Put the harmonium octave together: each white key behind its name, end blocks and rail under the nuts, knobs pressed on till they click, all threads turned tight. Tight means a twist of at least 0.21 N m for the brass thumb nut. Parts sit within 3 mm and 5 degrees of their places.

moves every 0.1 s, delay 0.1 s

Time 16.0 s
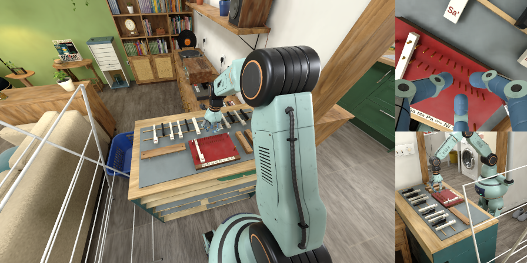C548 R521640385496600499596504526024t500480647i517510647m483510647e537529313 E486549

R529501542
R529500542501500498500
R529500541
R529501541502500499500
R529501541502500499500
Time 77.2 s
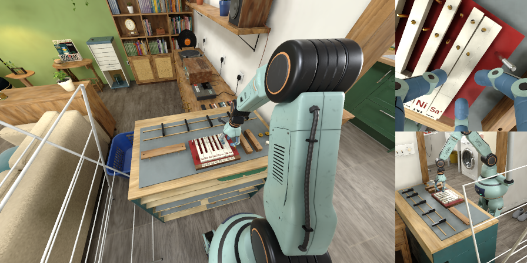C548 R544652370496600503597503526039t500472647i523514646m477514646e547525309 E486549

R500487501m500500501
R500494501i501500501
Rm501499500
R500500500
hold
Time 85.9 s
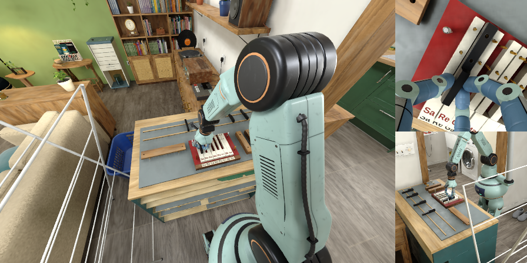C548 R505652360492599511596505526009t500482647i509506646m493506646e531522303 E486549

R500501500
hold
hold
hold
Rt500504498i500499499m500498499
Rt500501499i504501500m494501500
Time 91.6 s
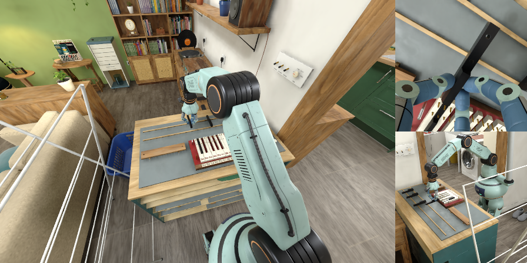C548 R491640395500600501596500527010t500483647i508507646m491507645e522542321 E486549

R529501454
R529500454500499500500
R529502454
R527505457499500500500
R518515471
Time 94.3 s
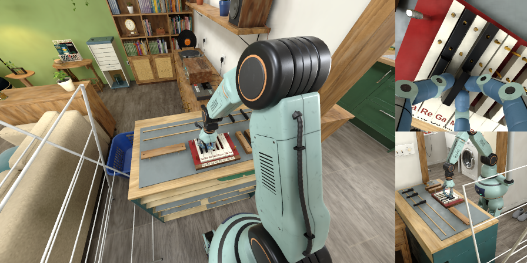C548 R512654362496600506597502526015t500482646i512508646m489508645e533524306 E486549

R500498500i502501501m497501501
R500485500
R500473503m501500500
R503471517
R507476534499500500500
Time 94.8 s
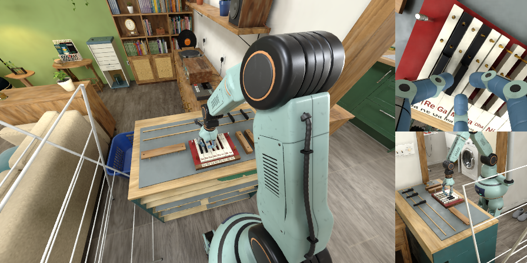C548 R512647363496600507597502526023t500481646i517510647m483510647e534521302 E486549

R509486546498500499500
R510496552
R510500554499500498500
R510501553499500498500
R510501553499500498500
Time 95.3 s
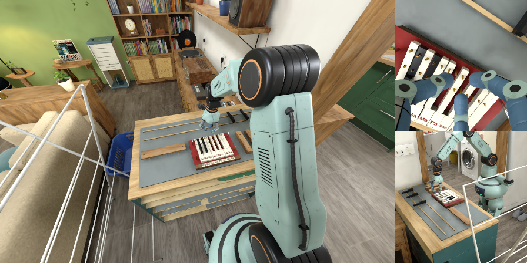C548 R517640387498600504597501526023t500481646i517510647m484510646e535529313 E486549

R510502553499499498500
R510507552499500499500
R509514547500500499500
R506523532
R503526516501500500500
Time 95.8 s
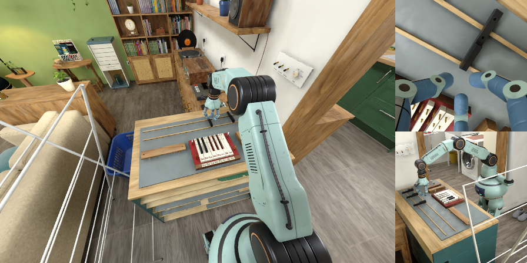C548 R522644414501600500597499526023t500481646i517510647m484510646e536553332 E486549

R500516506
hold
R500500500
hold
R500502500t500498500i501501499m498501500
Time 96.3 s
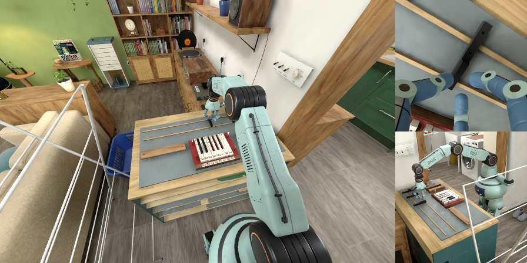C548 R523651418501600501597499526023t500481646i517510647m484510646e536561336 E486549

R499510500
R500518500
R500518500i501500500
R500512501
R500506500
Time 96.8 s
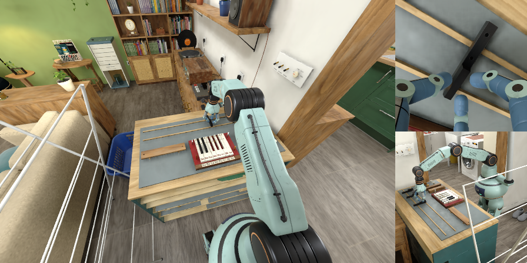C548 R523657418501600501597499526026t500479647i518511646m482511647e536563337 E486549

hold
R500500500
hold
Rt500505500i497498500m504497500
hold
Rt500505500i496498500m504497500
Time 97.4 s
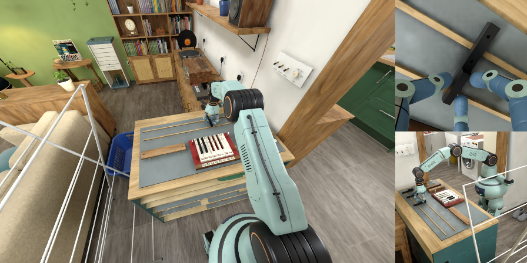C548 R523659418501600501597499526025t500480647i518510646m482510647e536564338 E486549

Rt500505500i496498500m505498500
Rt500500499i496498500m501500500
Rt500499500i496497500
Ri496497500
Rt500501499i499499499m501498499
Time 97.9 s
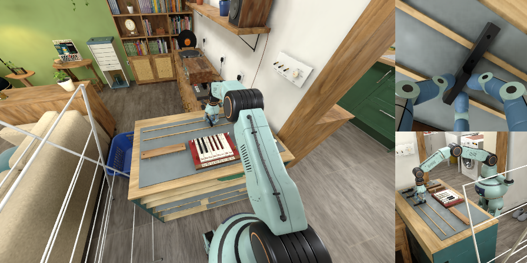C548 R523659419501600501597499526017t500483647i513508647m486509647e536564338 E486549

Rt500505497i496497497m506496497
Rt500506497
hold
Rm502497499
Ri498496499
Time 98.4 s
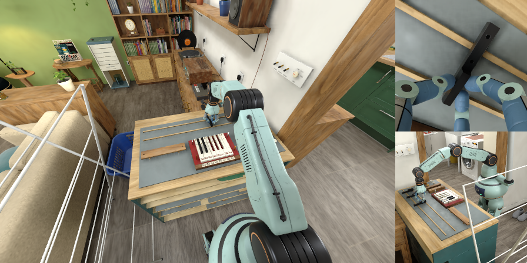C548 R523659418501600501597499526012t500483646i510507646m489507645e536564338 E486549

hold
hold
R500485500
R500470499
R500459491i499496498m500496499
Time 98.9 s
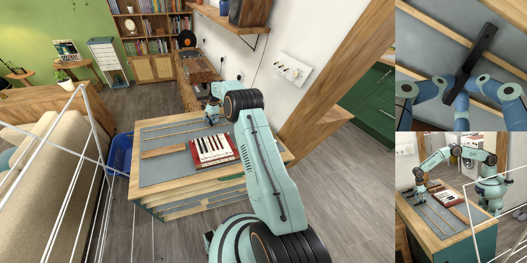C548 R523656418501600501597499526012t500483646i510507646m490507646e536563337 E486549

R499459480
R499470465
R499486452500500500500i497497498m503498498
R499495446500500501500
R499498445
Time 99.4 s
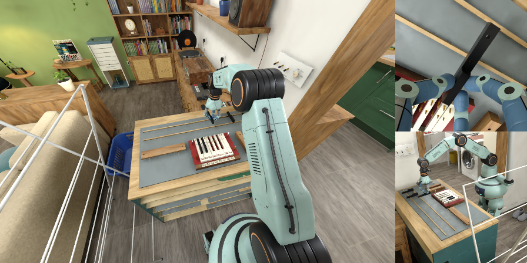C548 R523640404501600502597499526012t500483646i510507645m489507645e537541325 E486549

R499500446
R499501446500500500500
R499502446
R499505449
R499515466
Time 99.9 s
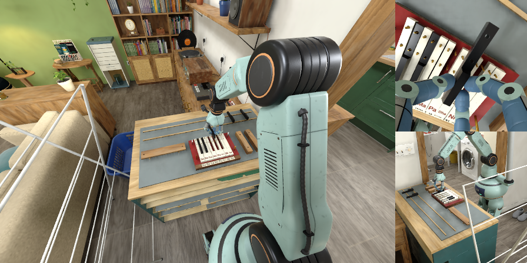C548 R522640375499600504597500526011t500483646i510507645m490507645e538523306 E486549

R500523484
R500517495
R500506499
Rm501496500
hold
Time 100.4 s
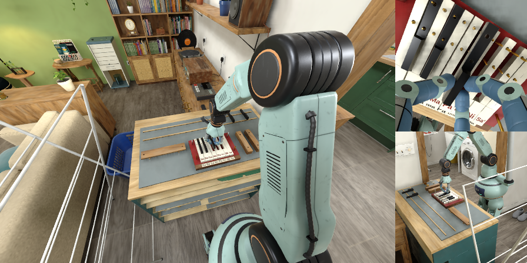C548 R522647365499600503597500526011t500483646i510507645m490507645e537522304 E486549

R500500501500500501500
R501501501501501502500t500504499m502497498
R502502500503502503500
R501505499503501503500
R500508499503500502500
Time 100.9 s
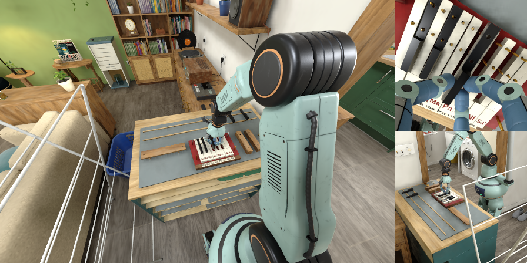C548 R522647365497600505597502525011t500483647i509507645m490507645e538521304 E486549

R500510499
R500509500
R500509500
R500509500
R500506500
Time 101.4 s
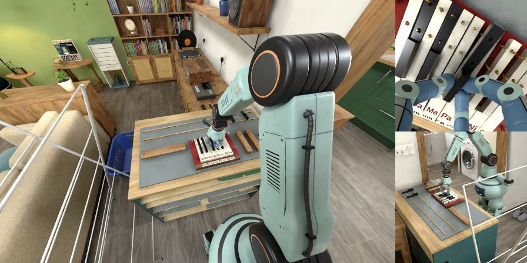C548 R522652365495600507597503525010t500483647i508507644m491506645e538523306 E486549

hold
Rt500505498i501497500
hold
R500501500
R500495501
R500489501499500499500
R499489501495500499500
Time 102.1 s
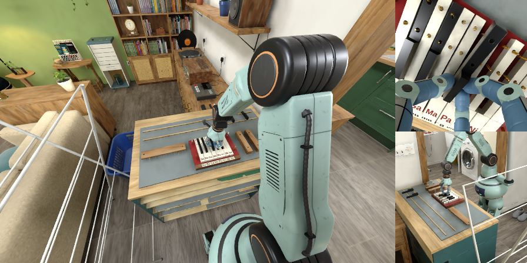C548 R522653365495600507597503525010t500483647i508507644m491507644e538523306 E486549

R499492501491499498500
R499496503488499497500
R499497503485499497500
R500498502484499496500
R500498502485499496500
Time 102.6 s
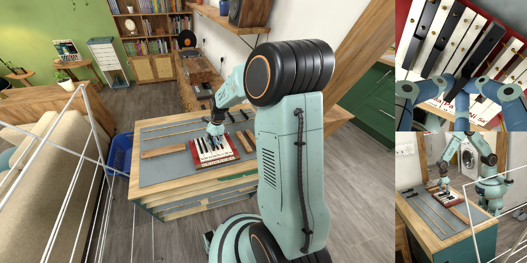C548 R522648365499599489597504525010t500483647i508507644m492507644e537526310 E486549

R500498501491500498500i501496500m499497500
R500499500497500499500
hold
R499500500500500500500
hold
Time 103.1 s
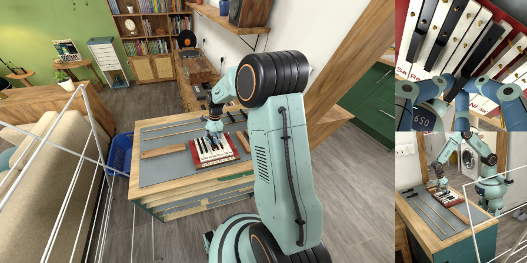C548 R522648365504597475597503526010t500483647i508507645m491507645e535531315 E486549

R500501500502501501500
R501502499505502501500
R501505498505502501500
R501508498503501501500
R500508500
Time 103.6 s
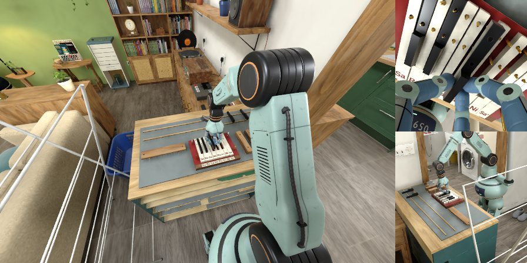C548 R522649365502598480597503524010t500483647i508507645m491507645e536530314 E486549

R500507501501500500500
R500507500
R500507500
hold
hold
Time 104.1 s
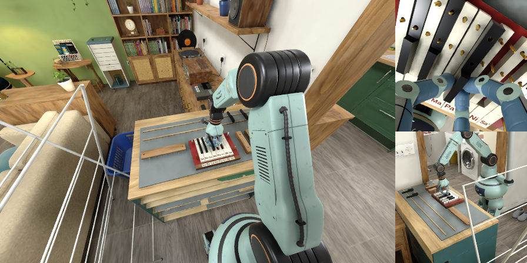C548 R522653365501598482597503523010t500483647i508507645m491507645e536531315 E486549

hold
hold
Rt500504498i501497500
Rt500501499i500499500m500499500
Rt500499500i501501500m499501500
Rt500497500i503502500m497502500
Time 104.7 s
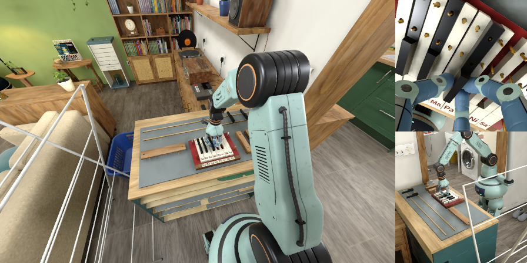C548 R522653365501598482597503523011t500482647i508507645m491507645e536531315 E486549

hold
hold
R500498500t500501500i504501501m497501501
R500487500i505501501m496501501
R502475502m496501502
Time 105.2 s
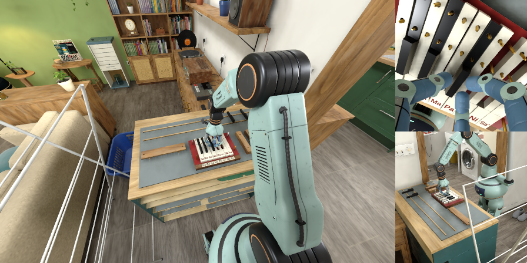C548 R522652365501598482597503523018t500480647i512509645m488509645e536531315 E486549

R509471513i503501501
R516476527501499500500m498500501
R522487537502499500500
R526496541503500500500m499500500
R528500543504500500500i501500500
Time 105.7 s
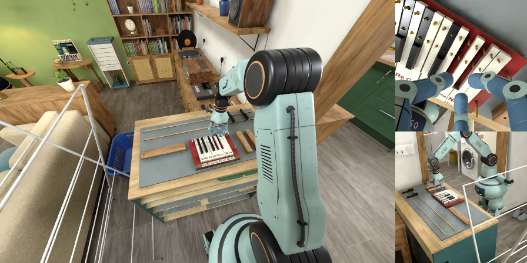C548 R530640378501599484597503524022t500481647i516510646m484509647e539530315 E486549

R528501542505499500500
R527500542505499500500
R527500543506500500500
R527501543506500500500
R528501543506499500500
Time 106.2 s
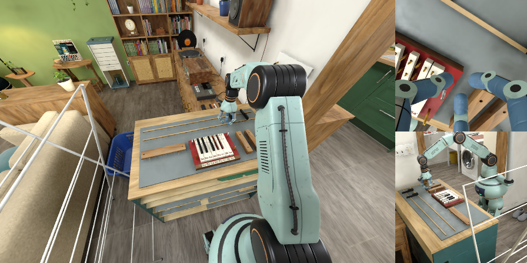C548 R545640401501600492597501525022t500481647i516510646m484509647e546541326 E486549

R527500543505499500500
R527501542505499500500
R526509541504500500500
R523517538503500500500
R515524525
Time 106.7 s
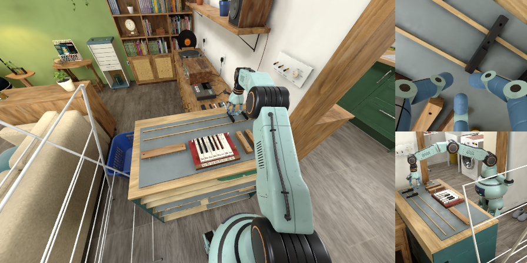C548 R560643424500600499597500526022t500481647i516510646m484509647e554561338 E486549

R507525512
R502515504
R500505501
hold
hold
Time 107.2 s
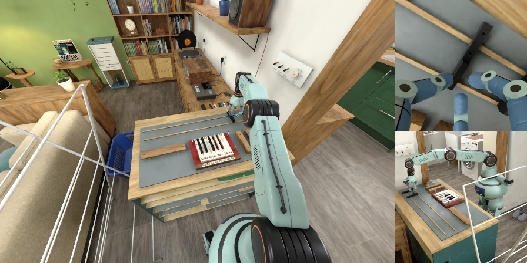C548 R563651429500600501597499526022t500481647i516510646m484509647e557578343 E486549

R500510500t500498500i502501500m498501500
R501519500
R501518500
R500512500
R500506500
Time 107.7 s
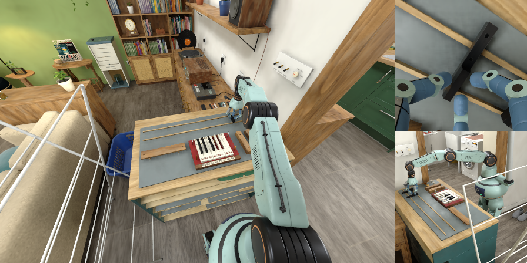C548 R563657429500600501597499526026t500479647i518511646m482510647e557580343 E486549

hold
R500500500
hold
Rt500506500i496498500m504498500
hold
Rt500506500i496497500m504498500
Rt500506500i496497500m505497500
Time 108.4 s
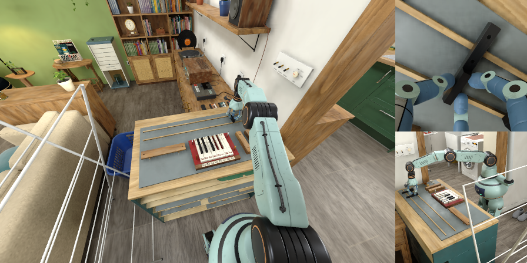C548 R563659429500600501597499526020t500483647i516510647m484509647e557580343 E486549

Rt500501499i496497500m500499500
Ri495497500
Ri495496499
Rt500503499i498498499m502499499
Rt500507498i496497497m507496497
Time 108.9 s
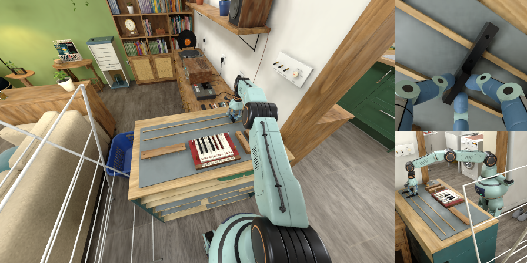C548 R563658429500600501597499526016t500483647i511507647m485508647e557580343 E486549

Rt500507497i496496497
hold
Rm502496499
hold
Ri497495498m501496499
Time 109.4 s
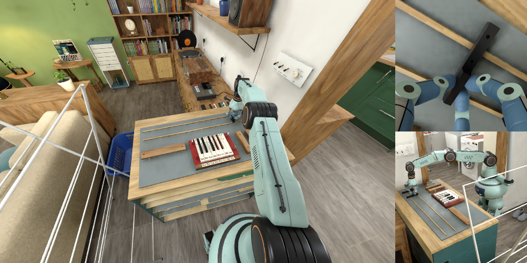C548 R563659429500600501597499526012t500484647i510508646m489508646e557580343 E486549

hold
R500498500t500506498i496496497m503497498
R500487500
R499473499
R497462494
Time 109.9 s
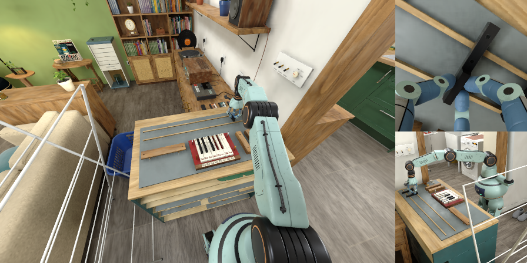C548 R563655429500600501597499526011t500484647i509507645m490508646e557579343 E486549

R493458486
R485468474
R479484462
R476493455
R476498454
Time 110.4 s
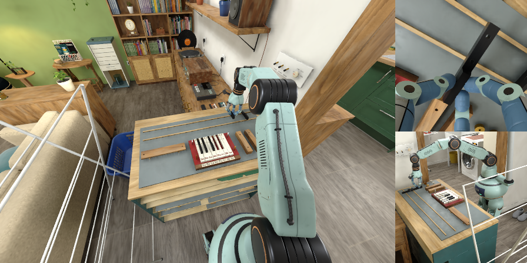C548 R556639416501600501597499526011t500484647i509507645m490508646e553554334 E486549

R475500454
R475501455i498496499m502496498
R475500455
R476500455
R476500455
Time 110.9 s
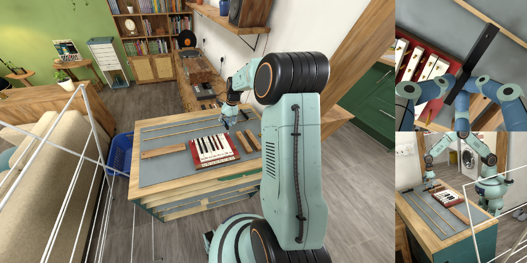C548 R542639391501600502596499526011t500484647i509507646m490507645e546532318 E486549

R476501455
R476503456
R478507460
R485515473
R493522488
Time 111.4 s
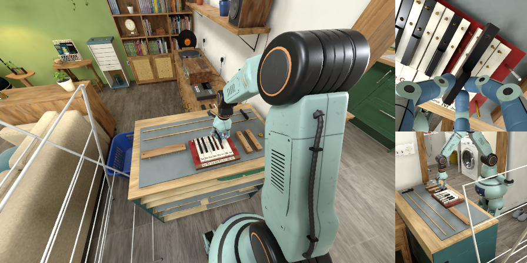C548 R530641369500600502596499526011t500484647i509507646m490507645e541521304 E486549

R499516497
hold
R500500500
hold
R500500500501500501500
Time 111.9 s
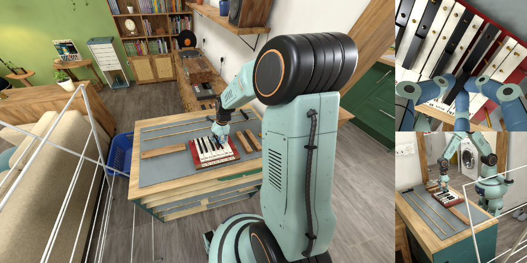C548 R529647367500600501596500526011t500484647i509507646m490507645e540522306 E486549

R500501500502500503500
R501503499503501505500
R501505500503501504500
R501507500503500502500
R500509500
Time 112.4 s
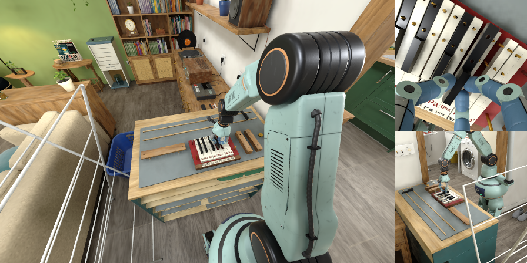C548 R529648367495600505597504526011t500484647i509507646m490507645e541522305 E486549

R500509500
R500509500
R500508500
R500505500
hold
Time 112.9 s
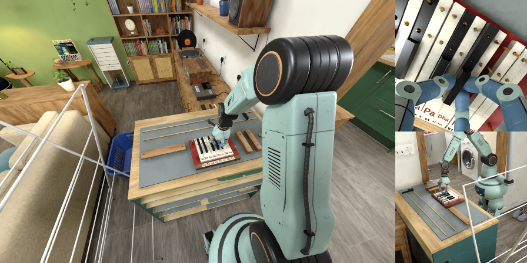C548 R529653367494600506597504526011t500484647i509507646m490507645e541524307 E486549

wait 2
Rt500505497i498497498m502497499
Rt500502498i502499499m498499500
Rt500498499i506501500m495501501
Rt500497500i508502501m494502501
Ri508502502m494502502
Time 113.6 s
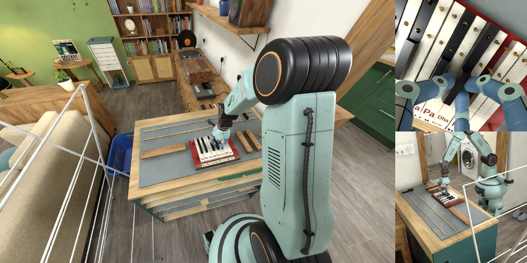C548 R529653367494600506597504526013t500483647i510508645m489508645e541524308 E486549

Ri504502501m496501501
R500492500m499501500
R500478500
R506471507
R517473520
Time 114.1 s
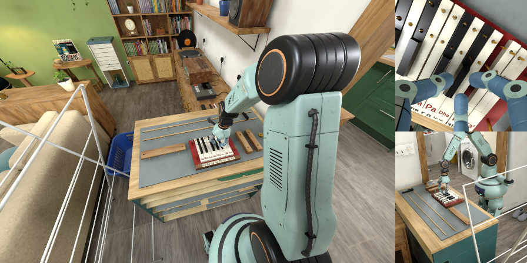C548 R529649367494600506596504526023t500481647i517510647m484510646e541522305 E486549

R527482531500500499500
R532493538501500499500
R535499541502500498500
R535500540503500497500
R535500540503500496500
